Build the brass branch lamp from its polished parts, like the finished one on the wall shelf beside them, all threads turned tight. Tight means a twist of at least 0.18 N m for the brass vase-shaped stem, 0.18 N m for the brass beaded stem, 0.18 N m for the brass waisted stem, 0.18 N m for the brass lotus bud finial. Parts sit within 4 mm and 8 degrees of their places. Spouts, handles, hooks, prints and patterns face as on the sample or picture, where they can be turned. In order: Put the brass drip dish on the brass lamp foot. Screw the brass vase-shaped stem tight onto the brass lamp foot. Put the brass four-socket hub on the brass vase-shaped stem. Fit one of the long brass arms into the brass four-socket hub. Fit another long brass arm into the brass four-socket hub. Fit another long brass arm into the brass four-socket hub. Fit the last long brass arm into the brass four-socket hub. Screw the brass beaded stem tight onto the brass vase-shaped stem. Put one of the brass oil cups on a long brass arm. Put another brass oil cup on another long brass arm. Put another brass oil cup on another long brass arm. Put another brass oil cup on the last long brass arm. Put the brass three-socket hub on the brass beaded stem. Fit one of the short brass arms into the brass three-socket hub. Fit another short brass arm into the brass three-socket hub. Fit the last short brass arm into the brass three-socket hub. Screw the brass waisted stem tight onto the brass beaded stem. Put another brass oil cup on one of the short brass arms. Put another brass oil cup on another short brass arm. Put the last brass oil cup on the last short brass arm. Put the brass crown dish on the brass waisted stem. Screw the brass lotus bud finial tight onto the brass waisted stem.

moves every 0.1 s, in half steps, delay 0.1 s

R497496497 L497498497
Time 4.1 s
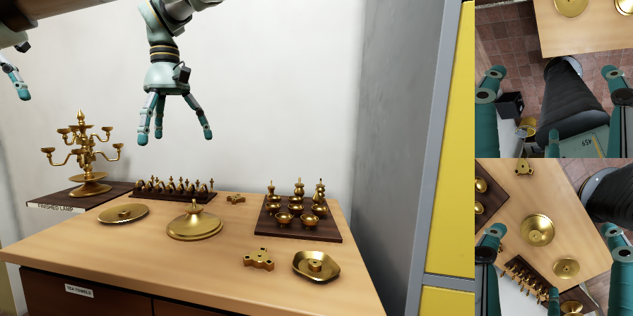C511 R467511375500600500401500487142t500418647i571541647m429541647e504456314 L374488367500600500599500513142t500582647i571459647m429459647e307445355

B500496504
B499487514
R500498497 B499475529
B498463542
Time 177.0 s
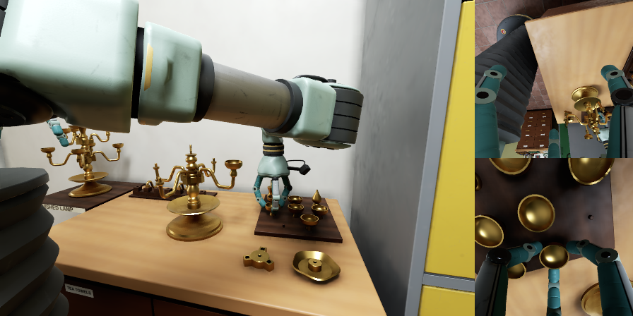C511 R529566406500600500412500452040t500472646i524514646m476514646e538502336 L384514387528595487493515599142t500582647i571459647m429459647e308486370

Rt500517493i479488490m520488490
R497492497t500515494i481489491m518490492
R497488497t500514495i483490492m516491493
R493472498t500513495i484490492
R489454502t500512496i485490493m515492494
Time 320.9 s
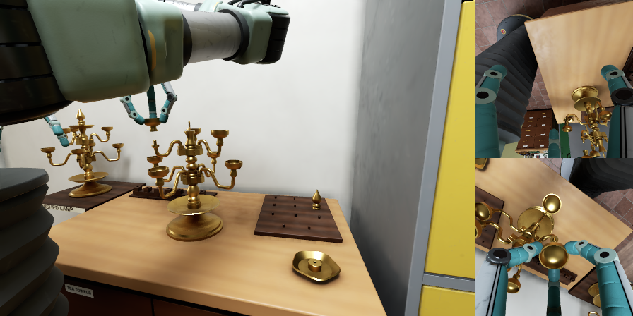C511 R455501383503600502403503524037t500473646i523513646m477513646e515464360 L384514387528595487493515599142t500582647i571459647m429459647e308487371

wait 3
R500498497
hold
R500498497
hold
hold
R500502497m513491494
R500506497
R499514496
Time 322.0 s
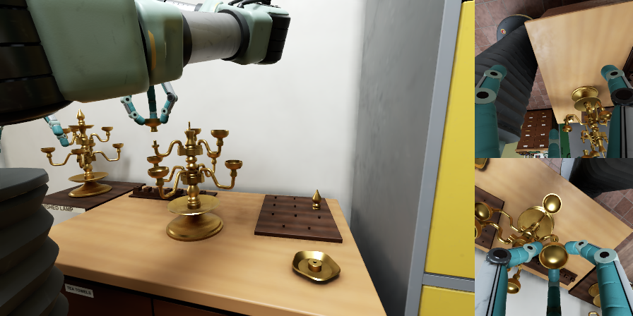C511 R455502383503600502403503524037t500473646i523513646m477513646e516464359 L384514387528595487493515599142t500582647i571459647m429459647e308487371

R497520497
R497522497
R499520499
R500520497
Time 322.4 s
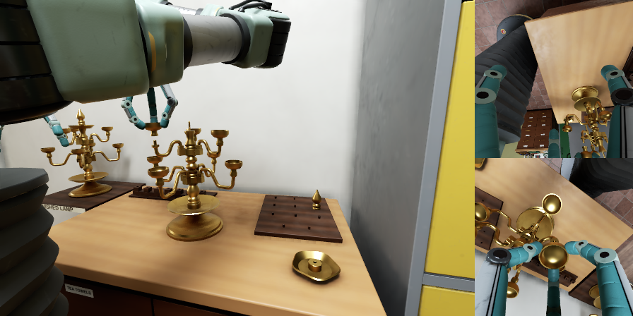C511 R455504383503600502403503524037t500473646i523513646m477513646e516466360 L384514387528595487493515599142t500582647i571459647m429459647e308487371

R500522497
R500520497
R499516499
R499510499
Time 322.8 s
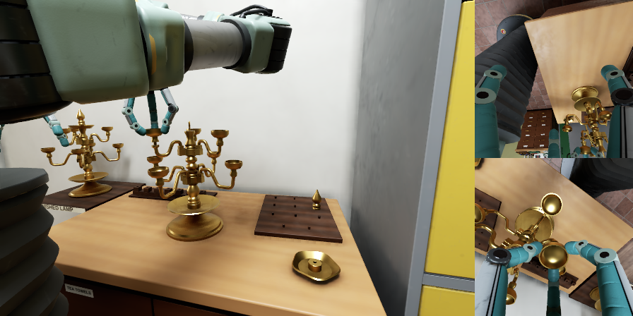C511 R455508383503600502403503524037t500473646i523513646m477513646e517469360 L384514387528595487493515599142t500582647i571459647m429459647e308487371

hold
hold
hold
Rt500506498i493495498m507496498
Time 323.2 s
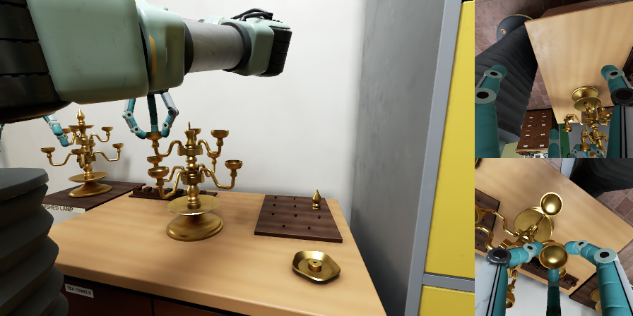C511 R455509383503600502403503524037t500473646i523513646m477513646e517470360 L384514387528595487493515599142t500582647i571459647m429459647e308487371

Rt500501500i499500500m501500500
Rt500498500i501501500m499501500
Rt500497500i502501500m498501500
R500496497t500496500i503501500m497501500
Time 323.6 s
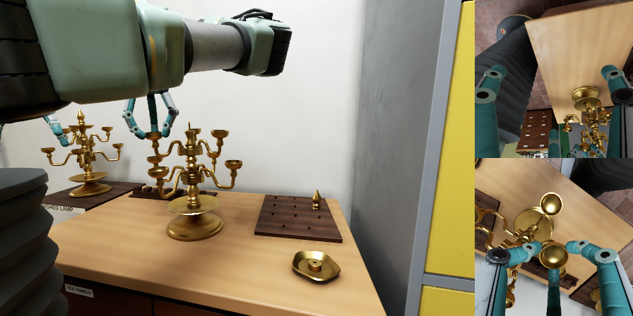C511 R455509383503600502403503524041t500471646i525514646m476514646e517470360 L384514387528595487493515599142t500582647i571459647m429459647e308487371

R500490497t500496500i504502500m495502500
R503476494t500497500i504502500m496502500
R509460492t500498500m497502500
R529448484501502501500
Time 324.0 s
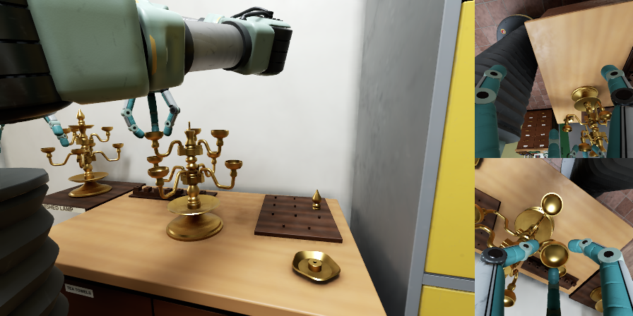C511 R455508383503600502403503524050t500467646i529516646m471516646e517469360 L384514387528595487493516599142t500582647i571459647m429459647e308487371

R555446474t500504500i496498500m504498500
R591460460501504501500
R622480447t500504500i496498500
R647500438499504501500t500500501i499500500m501500500
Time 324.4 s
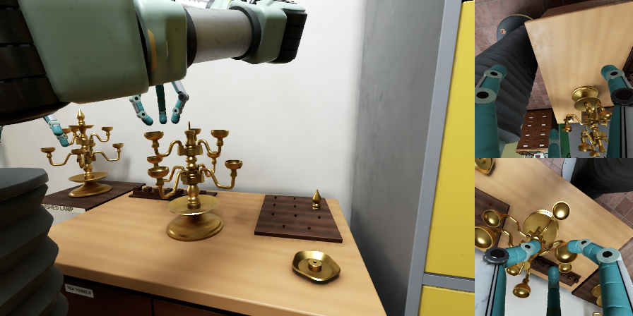C511 R463501380502600502403502525044t500470646i526515646m474515646e522465354 L384514387528595487493516599142t500582647i571459647m429459647e308487371

R660514431499504501500t500506498i492495497m508496497
R660526431499504501500t500503500i498499500m502499500
R656540433499504501500t500506498i493496498m507496498
R643562436499504501500t500499501i502501501m498501501
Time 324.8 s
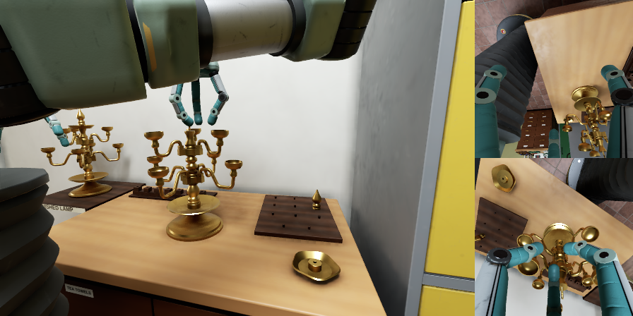C511 R487503371501600502404501527035t500474646i522513645m478513645e538469334 L384513387528595487493515599142t500582647i571459647m429459647e308487371

R630586443i502501501m498501501
R618610448499504499500
R610626451
R605636452499504499500
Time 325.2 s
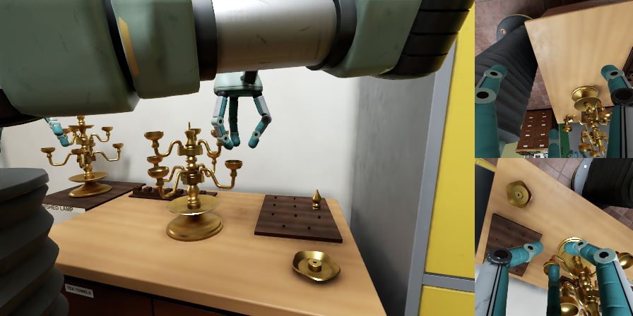C511 R507516363500600501404500529037t500473646i523513646m477513646e547479312 L384514387528595487493515599142t500582647i571459647m429459647e308487371

R602638455
R601640453500502500500e502548390
R601640453500502500500
R598638456500502500500
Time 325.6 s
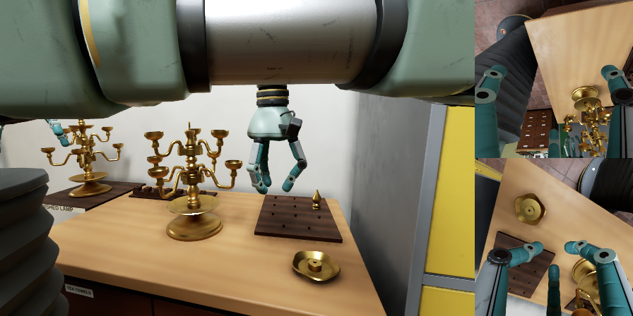C511 R523537356500600500405500530037t500473646i523513646m477513646e550488294 L384514387528595487493515599142t500582647i571459647m429459647e308487371

R594634457500504500500
R578618463
R562596470e496514469
R539566480e498510483
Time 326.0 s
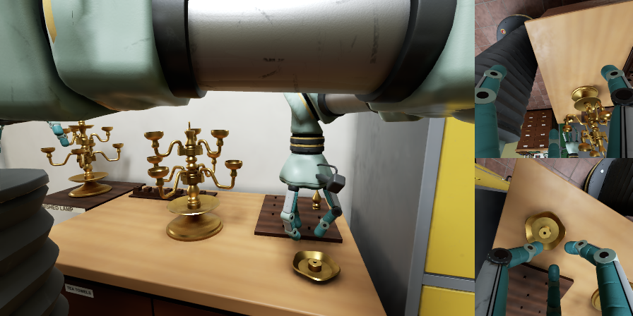C511 R537558350500600500405500532037t500473646i523513646m477513646e550493282 L384514387528595487493515599142t500582647i571459647m429459647e308487371

R522538488e499508493
Re500504500
R502504496
hold
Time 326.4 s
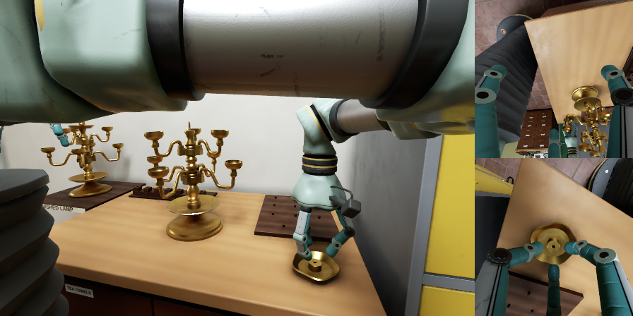C511 R541564349500600500405500532037t500473646i523513646m477513646e549494279 L384514387528595487493515599142t500582647i571459647m429459647e308487371

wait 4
R497496500
hold
hold
hold
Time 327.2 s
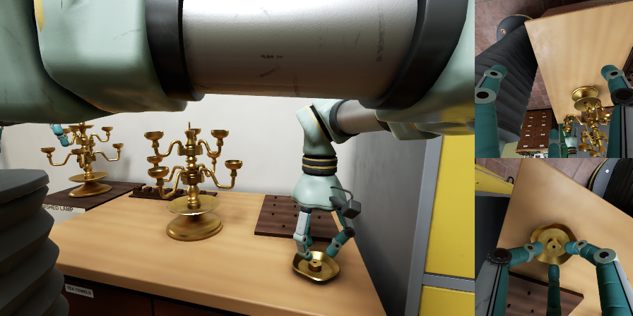C511 R541565349500600500405500532037t500473646i523513646m477513646e549494279 L384514387528595487493515599142t500582647i571459647m429459647e308487371

hold
R497502497
R497510497
R497524497
R497534497
R497536497
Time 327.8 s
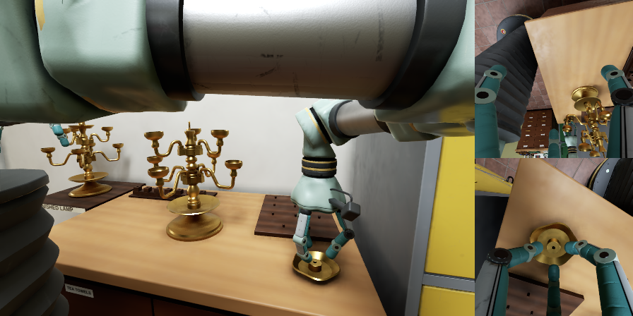C511 R541566349500600500405500532037t500473646i523513646m477513646e549494279 L384514387528595487493515599142t500582647i571459647m429459647e308487371

R497532497t500504500i497498500m503498500
R499520499t500508500i493496500m506496500
Rt500506498i492496497m507496497
R499502499t500502500i498499500m502499500
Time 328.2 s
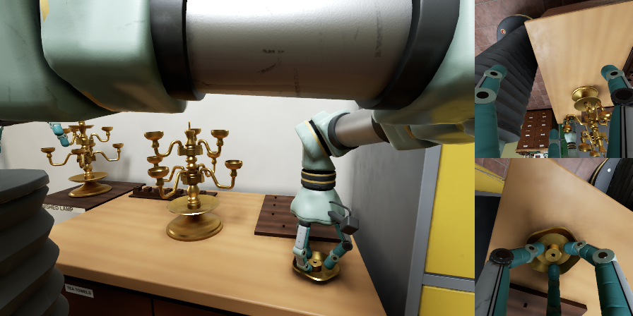C511 R541571349500600500405500532031t500477646i521512646m479512646e549494281 L384514387528595487493515599142t500582647i571459647m429459647e308487371

Rt500504501i497498501m503499501
Rt500502501i499499502m501499502
Rt500504500i497498500m503498500
Rt500507497i492495496m508495496
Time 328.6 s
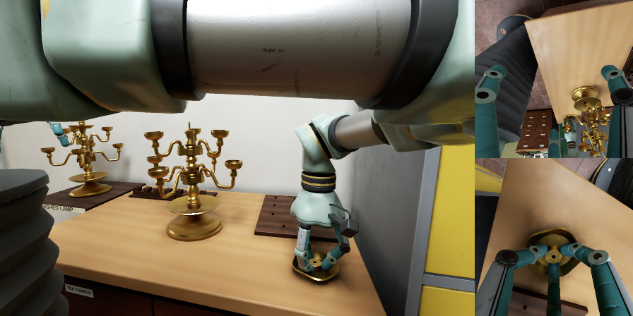C511 R541572349500600500405500532022t500481647i516509647m483510647e549494281 L384514387528595487493515599142t500582647i571459647m429459647e308487371

R497496497t500514493i483490490m517490490
R497494497t500516491i480489487m520489487
R497486497t500514492i483490489m517490489
R494466500t500513493i484490490m516490490
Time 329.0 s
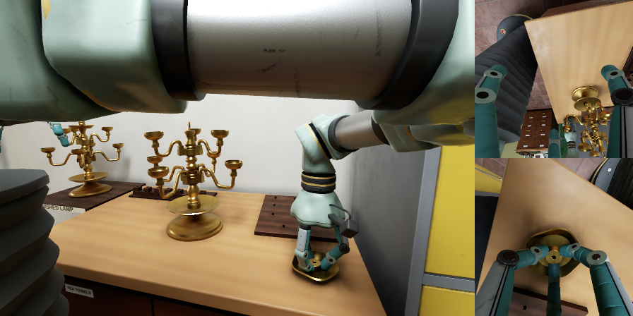C511 R541572349500600500405500532018t500483646i515509646m485509646e549494281 L384514387528595487493516599142t500582647i571459647m429459647e308487371

R490442504t500514493i483490489m517489489
R477410513501502501500t500516492i480489488m519488488
R461380525i480489487m520488488
R440356539500506500500m520488487
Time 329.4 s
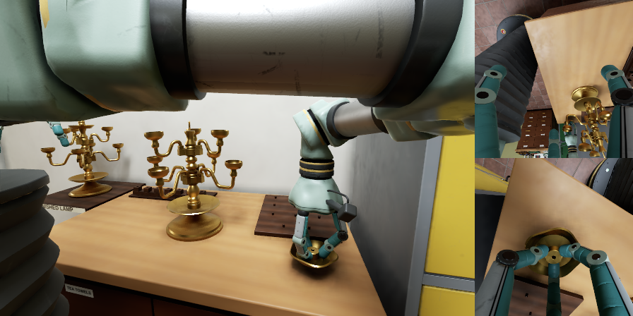C511 R539564350500600500405500532018t500483646i514508646m485509645e549494280 L384514387528595487493515599142t500582647i571459647m429459647e308487371

R424342551500506500500
R413336559500508500500
R405334563500508500500
R403334563500508500500
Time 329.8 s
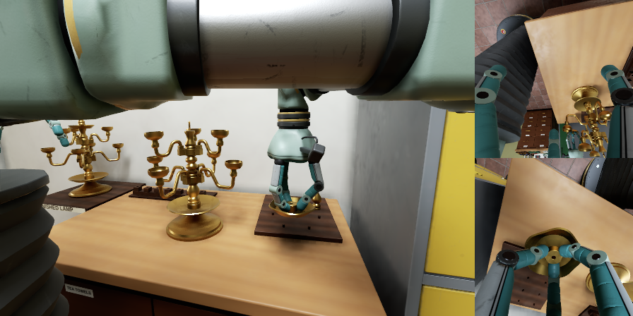C511 R529542357500600501406500535018t500483646i514508645m485509645e550490288 L384514387528595487493516599142t500582647i571459647m429459647e308487371

R403334563500508500500e483442635
R403336563500508500500e473426639
R398340564499508501500
R390354569500508500500
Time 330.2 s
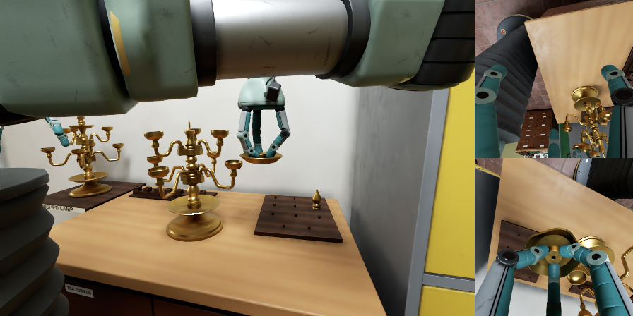C511 R515518368500600501408500539018t500483646i514508645m485509645e549483307 L384513387528595487493515599142t500582647i571459647m429459647e308487371

R380372576500510500500
R366396588500510500500
R356420595500512500500
R355444596500512500500
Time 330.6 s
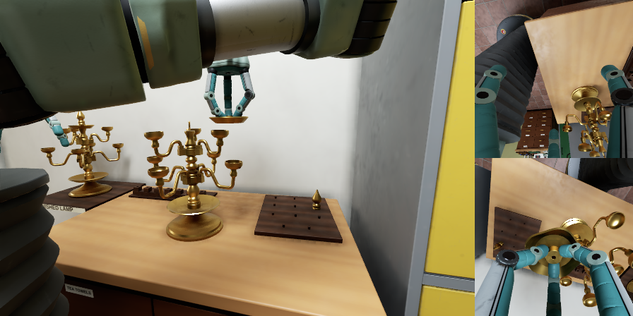C511 R497499380500600500410500544018t500483646i514508645m485509645e541470328 L384514387528595487493515599142t500582647i571459647m429459647e308487371

R362464589500510500500
R388486571500508500500
R417504552501506501500
R451512529
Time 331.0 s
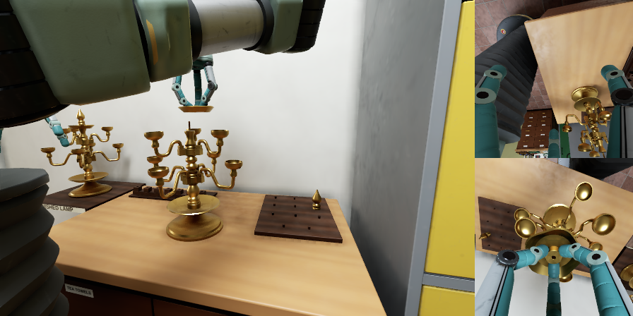C511 R478494393500600500412501548018t500483646i514508645m485509645e527462348 L384514387528595487493516599142t500582647i571459647m429459647e308487371

R474512513
R490506504
R496502498
hold
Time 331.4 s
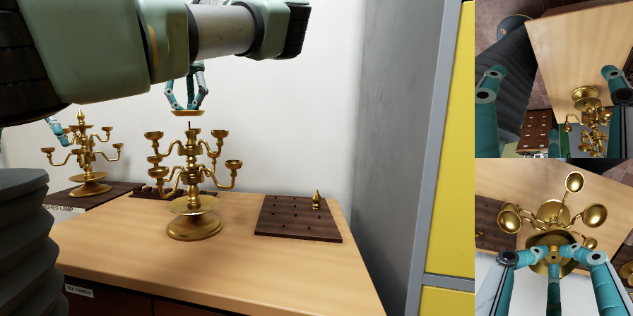C511 R473496396500600500413499549018t500483646i514508645m485509645e523464353 L384513387528595487493515599142t500582647i571459647m429459647e308487371

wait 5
R499496496
hold
R499496496
hold
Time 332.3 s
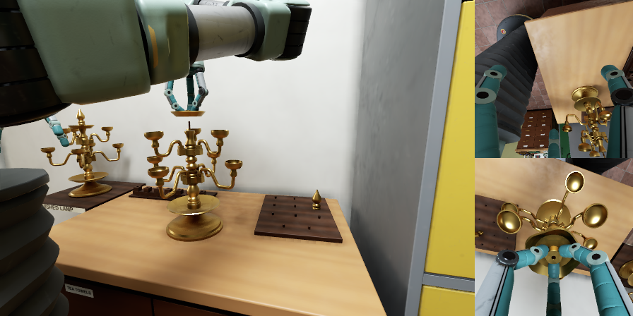C511 R473497396499600500413499549018t500483646i514508645m485509645e523464353 L384514387528595487493516599142t500582647i571459647m429459647e308487371

hold
R499498496499502499500
R497500497
R497504497499504499500
R497506497501506499500
R497510497
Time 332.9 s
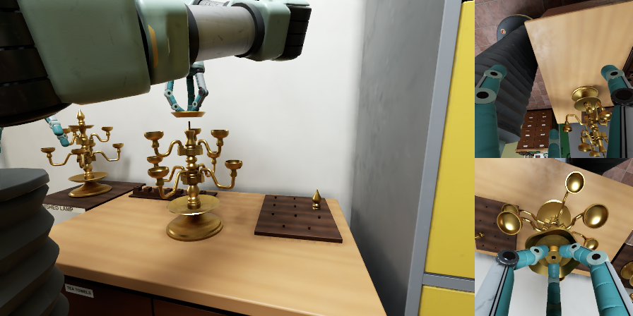C511 R473497396500600500414500550018t500483646i514508645m485509645e523464353 L384514387528595487493515599142t500582647i571459647m429459647e308487371

R497514497i481488488
R497518497
R497522497
R497526497500500500500
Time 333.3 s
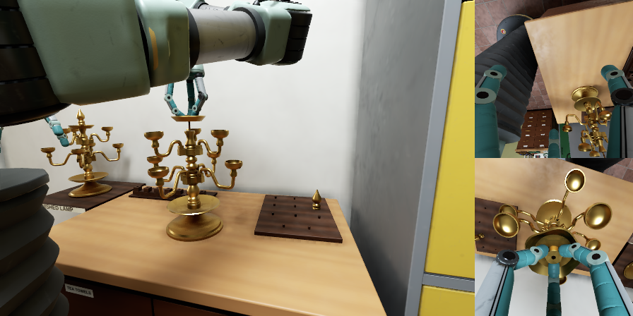C511 R473500396500600500415500552018t500483646i515508646m485509645e523466353 L384514387528595487493515599142t500582647i571459647m429459647e308487371

R499530496
R499526496
R499520496
hold
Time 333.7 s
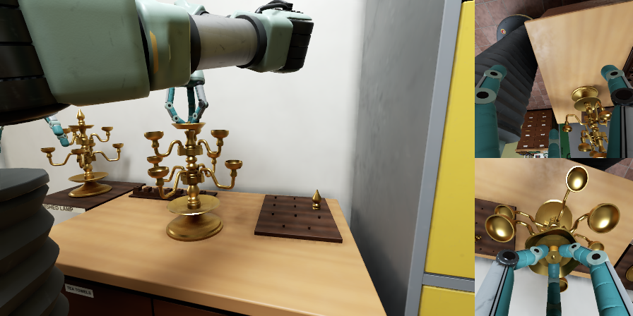C511 R473505396500600500415500552018t500483646i515508646m485509645e524469353 L384514387528595487493516599142t500582647i571459647m429459647e308487371

R497504497
hold
hold
Rt500513494i485491491m516490491
Rt500504498i495497497m506497497
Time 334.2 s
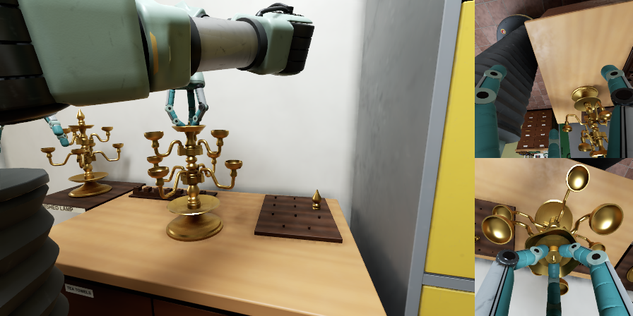C511 R473506396500600500415500552019t500483646i515508646m485509645e524471353 L384514387528595487493515599142t500582647i571459647m429459647e308487371

Rt500499500i501500500m499500500
Rt500498500i502501500m498501500
R499492496t500497500i502501500m497501500
R500484497t500496500i503502500m497502500
R500468497t500495500i504503500m496502500
R499454499i504503501m497502501
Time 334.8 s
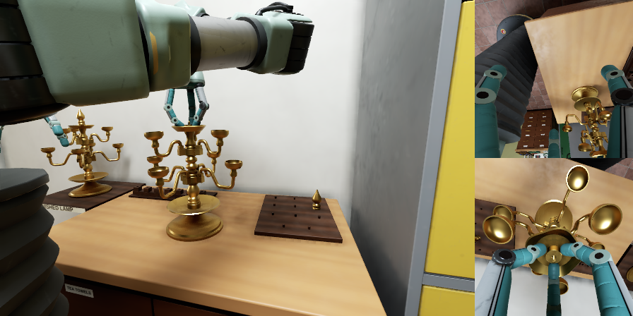C511 R473505396500600500415500552027t500478646i518510646m481511646e524470353 L384514387528595487493516599142t500582647i571459647m429459647e308487371

R497452497
R497460497
R497472497
Rt500499501m499500500
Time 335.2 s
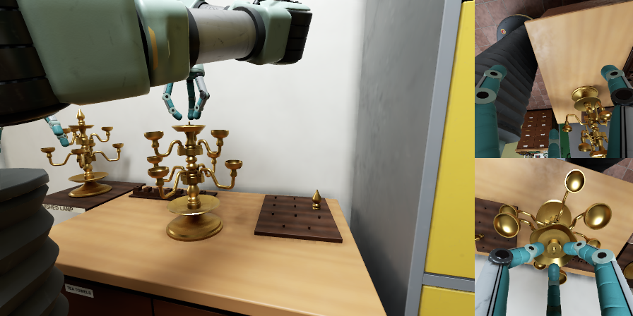C511 R473499396500600500415500552033t500475646i521512647m479512647e523466353 L384514387528595487493515599142t500582647i571459647m429459647e308487371

hold
hold
hold
B500499505
B499497519
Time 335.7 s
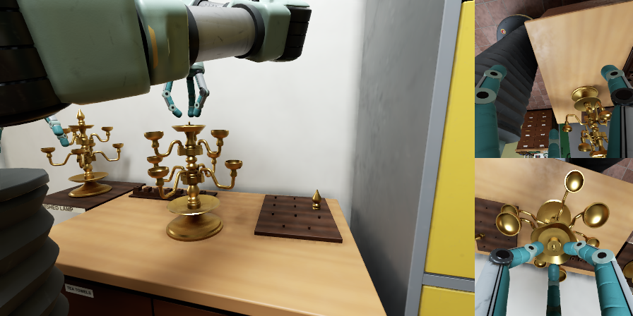C511 R473498396500600500415500552035t500474647i521512647m478512647e523465353 L384514387528595487493515599142t500582647i571459647m429459647e308487371

B499495537
B499493553
B499492560
B498492557
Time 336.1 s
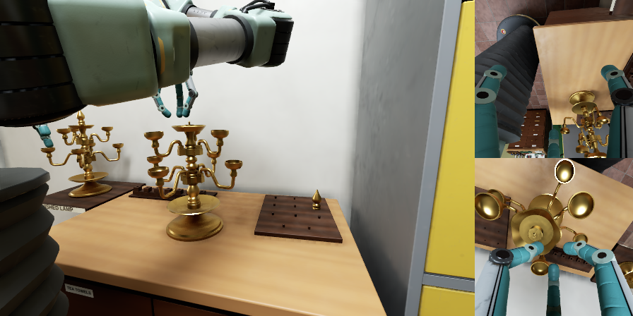C511 R463498402500600500409500542035t500474647i521512647m478512647e518465363 L375514384529595490483515597142t500582647i571459647m429459647e303487362

B498493545
Ri501500500 B499496526
R502498496500500500500
hold
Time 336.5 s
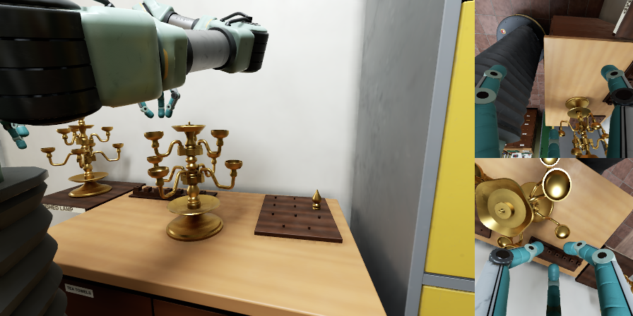C511 R451497407500600500405500532035t500474647i522512647m478512647e509465376 L366513380530595493472515595142t500582647i571459647m429459647e296487347

hold
R497498497
hold
hold
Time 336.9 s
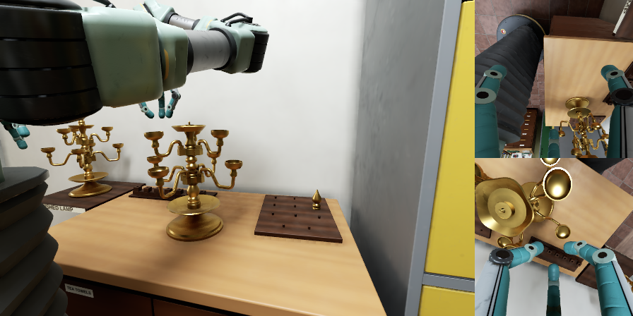C511 R451498408500600500405500533035t500474647i522512647m478512647e509465376 L366514380530595493472516595142t500582647i571459647m429459647e296487347

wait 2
R500498497
R507498499500496500500
R520498498500490500500t500498500i502502500m498502500
R550498501500474500500
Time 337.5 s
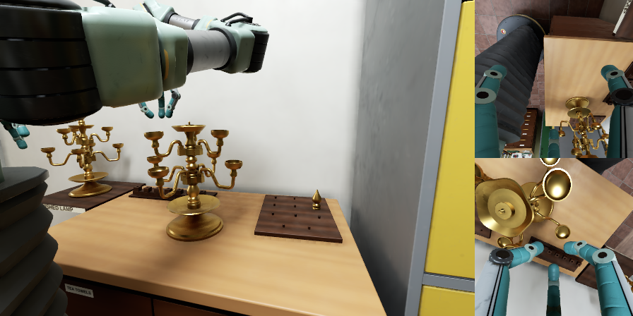C511 R452498407500600500405500532035t500474647i522512647m478512647e509465376 L366514380530595493472515595142t500582647i571459647m429459647e296487347

R585498503500458500500i502501500
R624500505500440500500
R654504508500426500500
R671516508500418500500
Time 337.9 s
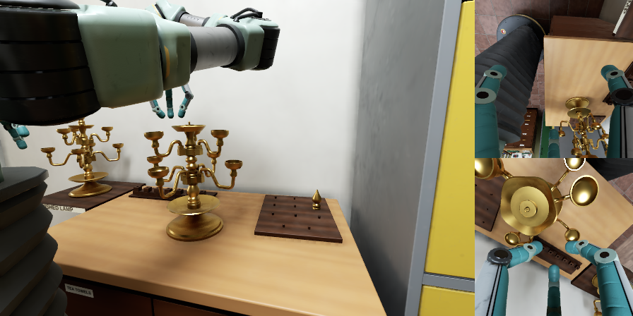C511 R461498408501600500401501516040t500472647i524514647m476514647e516464371 L366514380530595493472516595142t500582647i571459647m429459647e296487347

R674530508500414500500
R671552508500416500500
R665570508500418500500
R660586508500420500500
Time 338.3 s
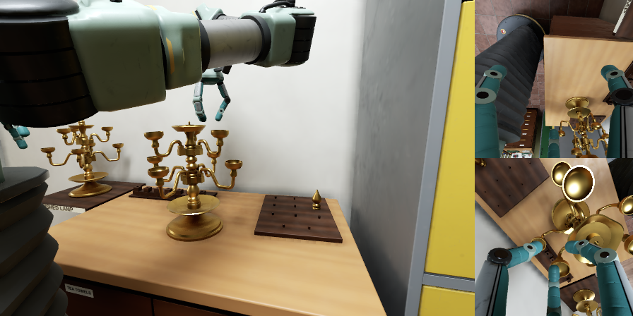C511 R487502410500600500403500474040t500472647i524514647m476514647e529466358 L366513380530595493472515595142t500582647i571459647m429459647e296487347

R657594508501420499500
R657598508501420499500
R655600506501422499500
R655600506501422499500
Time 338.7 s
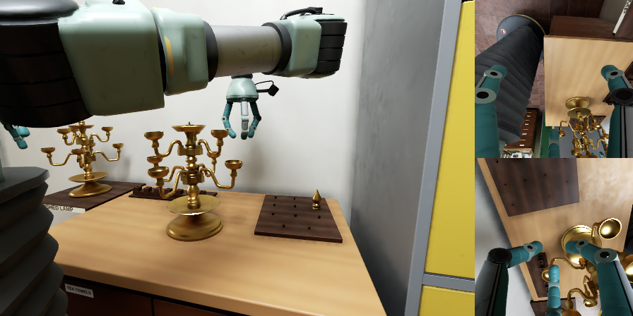C511 R511515412499600500422499438040t500472647i524514647m476514647e537474349 L366514380530595493472516595142t500582647i571459647m429459647e296487347

R655600506501422499500
R655600506501422499500
R655600506501422499500
R653600506501424499500
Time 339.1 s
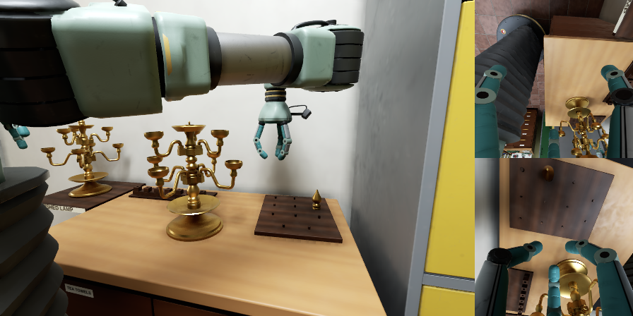C511 R534531414499600500452499412040t500472647i524514647m476514647e541481343 L366514380530595493472515595142t500582647i571459647m429459647e296487347

R645596507501428499500
R623584506501438499500
R597568505503452497500
R564548501503468497500
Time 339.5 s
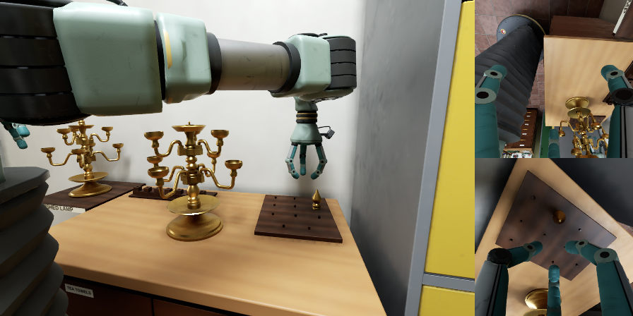C511 R557546415499600499488499401040t500472647i524514647m476514647e540484347 L366514380530595493472515595142t500582647i571459647m429459647e296487347

R534528499503480497500
R514512498501490499500
hold
hold
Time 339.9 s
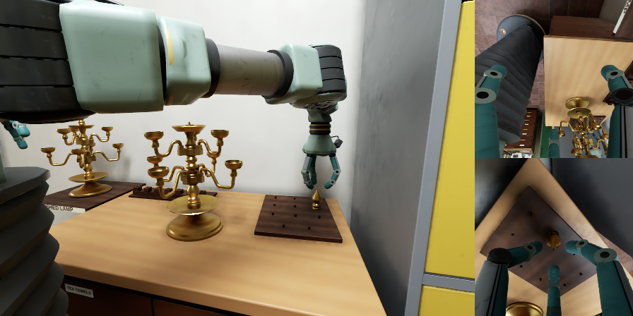C511 R565553416500600500502500400040t500472647i524514647m476514647e538486350 L366514380530595493472515595142t500582647i571459647m429459647e295487347

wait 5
R496494496
hold
hold
hold
